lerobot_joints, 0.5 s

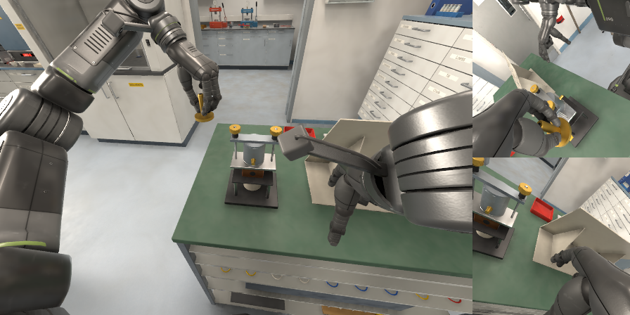R joints 133 32 -91 135 92 -94 109, 332 -79 194, 0 0 -100, 99 -13 0, 96, tips 15 -12 123, 23 106 124, 6 106 125, -10 40 66, -21 39 60. L joints 109 46 -70 74 127 -103 -53, 471 230 274, 0 0 -100, 13 99 -1, 5, tips 15 -37 125, 24 -57 125, 6 -57 125, -10 -43 56, -22 -42 51. Torso joints 247. Base. Head 18 37. Camera 117 27 463, 71 24 -66, 30 -95 -2
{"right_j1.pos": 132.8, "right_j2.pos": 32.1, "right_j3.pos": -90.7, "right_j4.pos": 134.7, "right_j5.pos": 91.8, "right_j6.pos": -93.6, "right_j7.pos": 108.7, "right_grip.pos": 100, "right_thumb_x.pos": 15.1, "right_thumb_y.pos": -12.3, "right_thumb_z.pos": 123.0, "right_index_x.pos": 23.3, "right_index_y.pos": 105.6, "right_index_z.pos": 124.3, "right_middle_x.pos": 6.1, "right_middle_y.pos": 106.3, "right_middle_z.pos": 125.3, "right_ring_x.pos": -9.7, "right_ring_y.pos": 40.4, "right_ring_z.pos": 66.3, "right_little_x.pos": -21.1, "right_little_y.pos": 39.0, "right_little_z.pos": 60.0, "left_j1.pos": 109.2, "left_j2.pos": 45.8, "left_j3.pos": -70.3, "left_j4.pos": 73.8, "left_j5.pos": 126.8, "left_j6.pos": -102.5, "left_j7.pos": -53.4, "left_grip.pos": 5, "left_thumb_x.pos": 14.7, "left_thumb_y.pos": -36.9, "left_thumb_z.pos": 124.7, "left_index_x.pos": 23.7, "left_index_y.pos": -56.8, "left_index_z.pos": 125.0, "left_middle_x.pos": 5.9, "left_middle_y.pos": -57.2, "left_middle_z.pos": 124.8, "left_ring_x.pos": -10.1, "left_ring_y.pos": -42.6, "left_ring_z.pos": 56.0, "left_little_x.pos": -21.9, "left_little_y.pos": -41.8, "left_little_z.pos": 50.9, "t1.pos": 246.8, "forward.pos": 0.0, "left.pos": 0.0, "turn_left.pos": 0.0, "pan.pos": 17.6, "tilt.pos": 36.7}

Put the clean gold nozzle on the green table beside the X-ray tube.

{"right_j1.pos": 132.7, "right_j2.pos": 32.1, "right_j3.pos": -90.8, "right_j4.pos": 134.8, "right_j5.pos": 91.8, "right_j6.pos": -93.5, "right_j7.pos": 108.7, "right_grip.pos": 100, "right_thumb_x.pos": 14.9, "right_thumb_y.pos": -12.0, "right_thumb_z.pos": 123.1, "right_index_x.pos": 23.1, "right_index_y.pos": 105.6, "right_index_z.pos": 124.3, "right_middle_x.pos": 5.9, "right_middle_y.pos": 106.3, "right_middle_z.pos": 125.3, "right_ring_x.pos": -9.8, "right_ring_y.pos": 40.6, "right_ring_z.pos": 66.2, "right_little_x.pos": -20.6, "right_little_y.pos": 39.0, "right_little_z.pos": 60.1, "left_j1.pos": 102.3, "left_j2.pos": 58.8, "left_j3.pos": -72.6, "left_j4.pos": 94.3, "left_j5.pos": 121.7, "left_j6.pos": -85.8, "left_j7.pos": -41.0, "left_grip.pos": 0, "left_thumb_x.pos": 16.2, "left_thumb_y.pos": -48.1, "left_thumb_z.pos": 121.3, "left_index_x.pos": 21.5, "left_index_y.pos": -49.2, "left_index_z.pos": 122.2, "left_middle_x.pos": 6.5, "left_middle_y.pos": -52.5, "left_middle_z.pos": 122.7, "left_ring_x.pos": -10.6, "left_ring_y.pos": -42.1, "left_ring_z.pos": 56.5, "left_little_x.pos": -21.5, "left_little_y.pos": -41.8, "left_little_z.pos": 50.9, "t1.pos": 247.3, "forward.pos": 0.0, "left.pos": 0.0, "turn_left.pos": 0.0, "pan.pos": 17.6, "tilt.pos": 36.6}
